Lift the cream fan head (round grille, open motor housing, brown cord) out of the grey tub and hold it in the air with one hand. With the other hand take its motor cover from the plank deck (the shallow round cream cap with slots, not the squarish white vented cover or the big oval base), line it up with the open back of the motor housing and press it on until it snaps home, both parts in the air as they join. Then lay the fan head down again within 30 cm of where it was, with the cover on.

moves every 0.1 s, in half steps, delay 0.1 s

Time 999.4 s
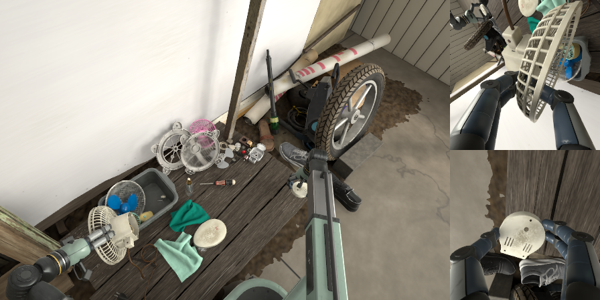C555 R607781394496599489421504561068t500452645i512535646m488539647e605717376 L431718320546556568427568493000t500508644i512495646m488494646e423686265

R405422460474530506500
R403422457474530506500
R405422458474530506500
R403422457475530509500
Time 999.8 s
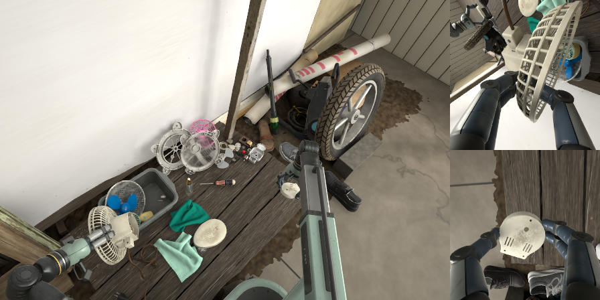C555 R590768386489596475434512574068t500452645i512535646m488539647e594707376 L431718320546556568427568493000t500508644i512495646m488494646e423686265

R403424457475530509500
R404428455477530509500
R406434456484532509500
R404442455490534510500
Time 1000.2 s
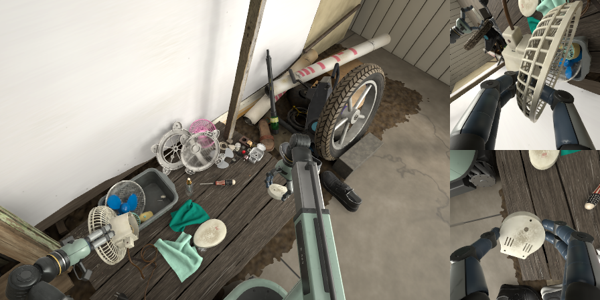C555 R572755378479592466448519583068t500452645i512535646m488539647e585699374 L431718320546556568427568493000t500508644i512495646m488494646e423686265

R402450453491536512500
R402460453487536513500
R402466453482536514500
R402470455478536515500
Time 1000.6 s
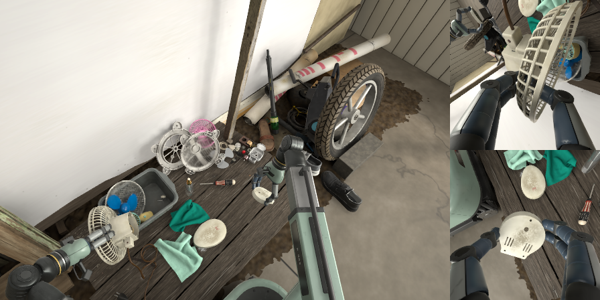C555 R554747369465587466466522591068t500452645i512535646m488539647e577695365 L431718320546556568427568493000t500508644i512495646m488494646e423686265

R400472454474534516500
R402472455470532516500
R400472454466530515500
R402472455462528512500
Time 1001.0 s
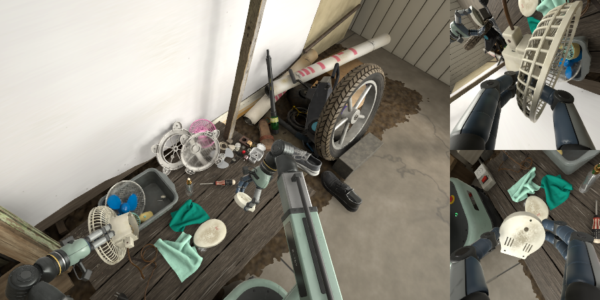C555 R536742361451577460482536591068t500452645i512535646m488539647e569696361 L431718320546556568427568493000t500508644i512495646m488494646e423686265

R399472456461524509500
R399472456461520509500
R400472454463520508500
R402472455465522508500
